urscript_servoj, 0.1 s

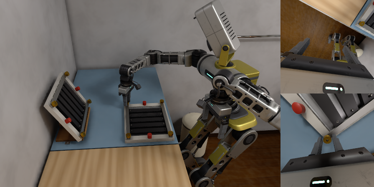R joints 80 41 -76 86 -98 97 -95, 506 -222 46, 0 0 -100, 67 75 0, 33. L joints 125 75 -91 124 117 -111 50, 300 299 222, 0 0 -100, -7 -100 0, 110. Torso joints 327. Base. Camera 805 870 818, -28 -80 -53, -94 33 0
servoj([1.3930, 0.7183, -1.3203, 1.4959, -1.7142, 1.6919, -1.6598]) # right
rq_move(178) # right
servoj([2.1813, 1.3027, -1.5823, 2.1579, 2.0464, -1.9451, 0.8790]) # left
rq_move(0) # left
set_torso([0.327])
set_base([0.000, 0.000, 0.0000])

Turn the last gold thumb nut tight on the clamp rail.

servoj([1.4043, 0.7207, -1.3376, 1.4963, -1.7050, 1.6828, -2.1564]) # right
